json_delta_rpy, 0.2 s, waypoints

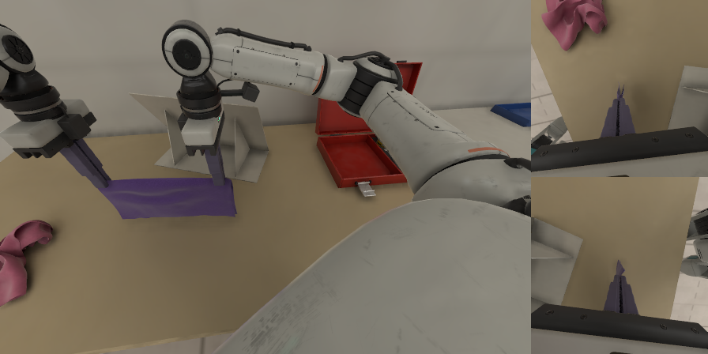R 454 -164 182, 0 0 -100, -81 59 0, 3. L 616 55 182, -1 0 -100, 80 -59 -1, 3. Base. Head -38 45. Camera 134 -51 505, 56 -44 -70, -62 -79 0

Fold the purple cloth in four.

{"right": {"position": {"x": 0.5, "y": 0.1, "z": 0.4}, "rotation": {"roll": -0.1, "pitch": 0.1, "yaw": -0.4}, "grip": 0.03}, "left": {"position": {"x": 0.9, "y": -0.2, "z": 0.5}, "rotation": {"roll": -0.2, "pitch": -0.1, "yaw": 0.1}, "grip": 0.00}, "base": {"forward": -0.1, "left": 0.0, "turn_left": 0.0}, "head": {"pan": 0.1, "tilt": 0.0}}
